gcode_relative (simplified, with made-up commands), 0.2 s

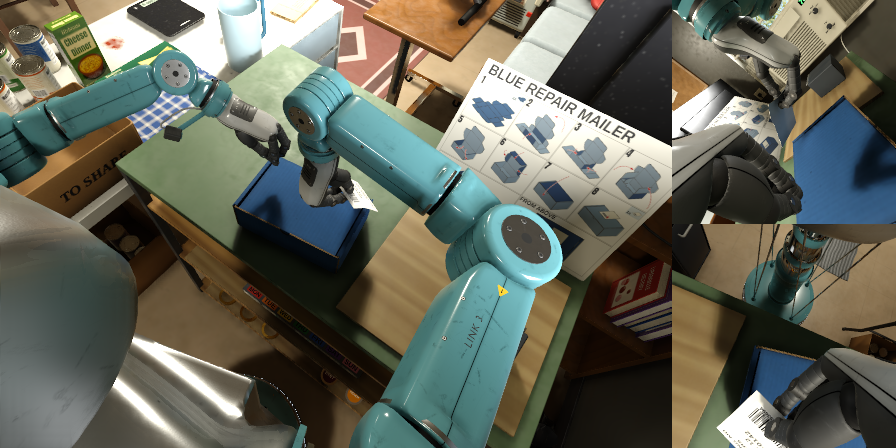R 489 -122 178, 54 -43 -73, -57 45 -69, 0, tips 16 41 123, 21 50 125, 2 49 124. L 540 39 139, 13 -27 -96, -7 96 -28, 0, tips 15 -43 124, 21 -50 126, 4 -48 124. Base. Camera 108 -182 720, 50 9 -86, 32 -94 9

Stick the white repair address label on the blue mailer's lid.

T1 G91 G1 X2.5 Y32.0 Z-1.4 A-0.1 B-0.6 C15.0 S0.0
T1 M100 (middle) -0.5 -0.4 -0.9
T2 G91 G1 X0.2 Y-0.4 Z0.3
T2 M100 (thumb) -0.5 8.5 3.0
T2 M100 (index) 1.1 -6.3 2.8
T2 M100 (middle) -0.3 -2.4 1.1
